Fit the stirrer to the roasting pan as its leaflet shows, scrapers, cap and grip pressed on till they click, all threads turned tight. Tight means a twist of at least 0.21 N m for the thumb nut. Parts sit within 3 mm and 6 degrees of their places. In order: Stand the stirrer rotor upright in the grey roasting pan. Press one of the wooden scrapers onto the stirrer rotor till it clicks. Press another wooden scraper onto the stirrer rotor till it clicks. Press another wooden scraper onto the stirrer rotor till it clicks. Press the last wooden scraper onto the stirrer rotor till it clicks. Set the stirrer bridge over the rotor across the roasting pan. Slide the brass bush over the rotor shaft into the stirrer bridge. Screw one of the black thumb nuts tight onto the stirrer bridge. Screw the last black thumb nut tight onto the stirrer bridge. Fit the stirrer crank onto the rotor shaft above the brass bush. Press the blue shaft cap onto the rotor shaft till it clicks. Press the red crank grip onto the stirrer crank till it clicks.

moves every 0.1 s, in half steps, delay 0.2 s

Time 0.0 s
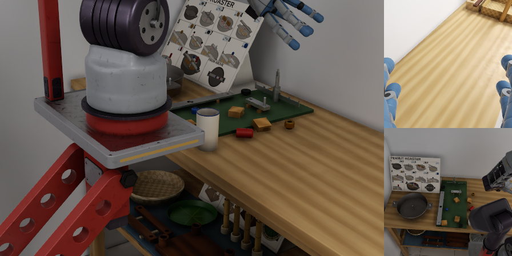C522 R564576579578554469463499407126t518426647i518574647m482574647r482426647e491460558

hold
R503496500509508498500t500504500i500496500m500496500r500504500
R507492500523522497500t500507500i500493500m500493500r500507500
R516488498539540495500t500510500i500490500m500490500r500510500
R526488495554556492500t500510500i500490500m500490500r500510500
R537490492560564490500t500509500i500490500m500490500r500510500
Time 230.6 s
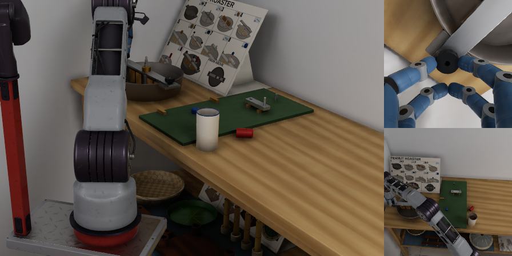C522 R441640749491600502481500402024t519479647i518520647m482506643r482493643e450579653

Ri499488496
Ri499489496m500501500r500499500
R500502500500508500500t500510497i499487496m500499500r500501500
R504502505500548500500t500511496i499486495m500498499r500502499
R506500511500590500500t500512496i499485495m500497499r500503499
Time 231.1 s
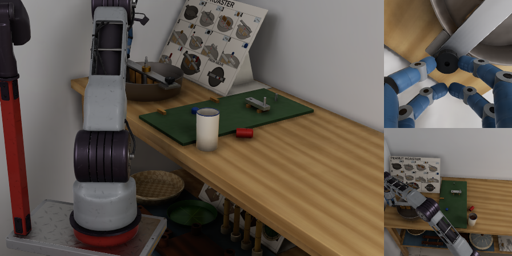C522 R441640749491600502478500402024t518479647i518520646m482508643r482492643e450579653

R508500511501610502500t500511496i499486495r500502499
R510500510501616502500i499486495m500498499
R513500508500616503500i499487496m500499500r500501500
R514500505500616503500
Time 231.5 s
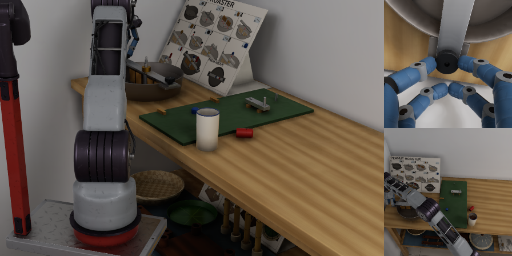C522 R443640751495600507417500444024t518479647i518519646m482507643r482493643e449578652

R514500502501616502500i499487496
R513500498500616500500
R514500495500616500500i499487496
R511502492501616502500t501510497i499487496
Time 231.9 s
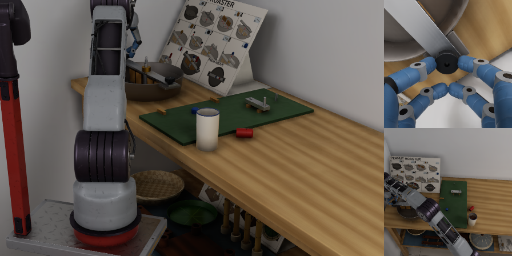C522 R447640752503600508404500526024t518479647i518519647m482507643r482493643e449578652

R510502490501616502500i499488496m500500499r500500499
R508500487500616503500i499488497
R505502486501616502500i498488497m500501500r500499500
R501502484501616502500t500511496i498486495m500498499r500502499
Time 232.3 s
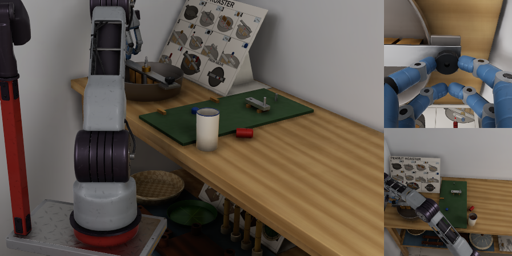C522 R449640750508600504458500591024t518479647i518520647m482507642r482492643e449579653

R496502485501614502500i498485495
R495502486500616503500i498485495
R492500486500616503500i498485495
R489502488500616500500t501511496i498485495
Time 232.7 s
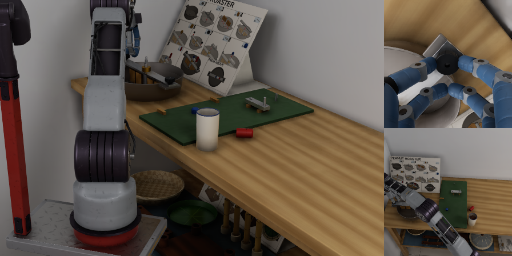C522 R449640746508600496541500591024t518480647i518520647m482507642r482493642e449580654

R487502492500616500500i498484494
R485500494501616502500i498484494m500498499r500502499
R485502496501614502500i498484494m500497499r500503499
R484502499500614503500t500512496i498484494
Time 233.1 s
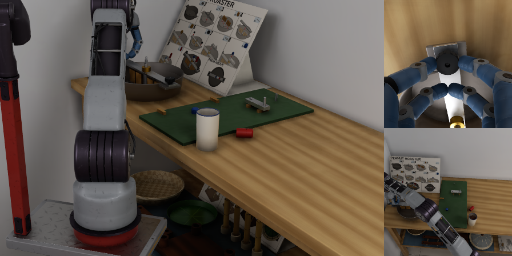C522 R447640744503600491596499527024t518480646i518520647m482507642r482493642e449581655

R485500504500616503500i498483494
R485502506501616502500i498483494m500497499r500503499
R487502510501614502500i498483494
R490500510501606502500t501511496i498484494m500498499r500502499
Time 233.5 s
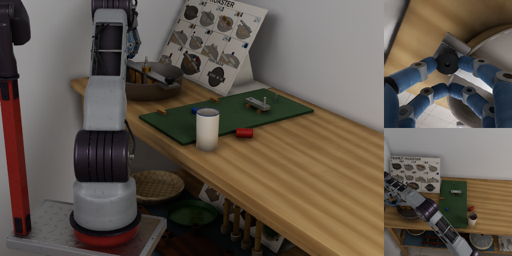C522 R444640744496600492589500453023t518480646i518520647m482506642r482493642e449581655

R495500506500566500500i498484494
R497500502500524500500i498485495m500499500
Ri498485495
Ri498485494m500498499
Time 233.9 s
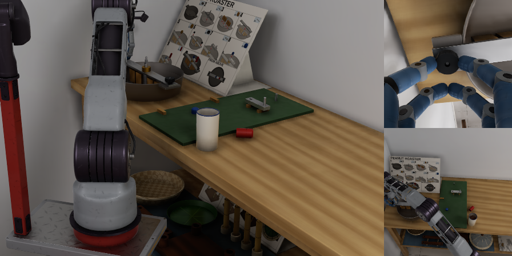C522 R442640746492600496545499411024t519480646i518520647m482506642r482493642e450580654

R500502500500498500500t500508497i499488496m500498499
R502502499500492500500t500503499i500496499m500499500r500501500
R503500498500478500500t500499500i500500501m500501500r500499500
R506500495500442500500i500501500
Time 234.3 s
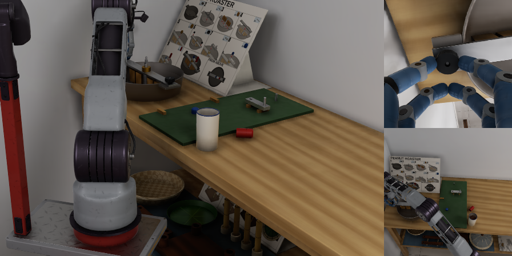C522 R442640746492600496547500412024t519479646i518520646m482507643r482493642e450580654

R510502493499406498500t500499500m500501500r500499500
R511502492500390497500i500501499m500502500r500499500
R512500493502388499500t500497500i500503500m500503500r500497500
R513498498502388499500t500494500i500506500m500511502r500489502
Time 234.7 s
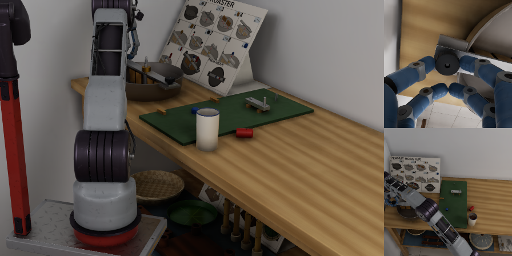C522 R443640744496600492584499446028t519478647i518522647m482508643r482492642e450581654

R516500501502388499500i500505500m500514503r500486503
R515500504500388500500t500498500i500502500m500514503r500487503
R515500506499386498500r500491502
R512500509500386497500m500505501
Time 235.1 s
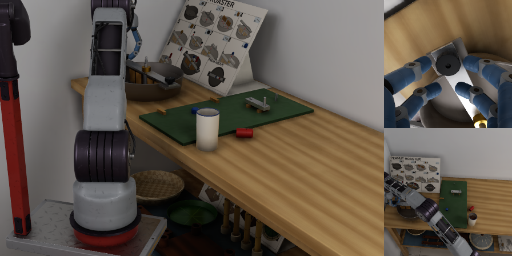C522 R447640744502600493593500537039t519472647i518527647m482521645r482479645e449580654

R508500511502388499500m500503501r500497501
R505500514500388500500
R504500515499388498500
R501500514499388498500
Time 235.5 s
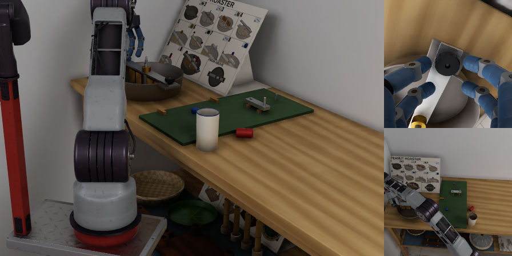C522 R449640747506600498533500594038t519473647i518527647m482526647r482474646e449580653

R498500514499386498500t499501500
R495500514499386498500
R491500512500388500500
R488500511500388500500
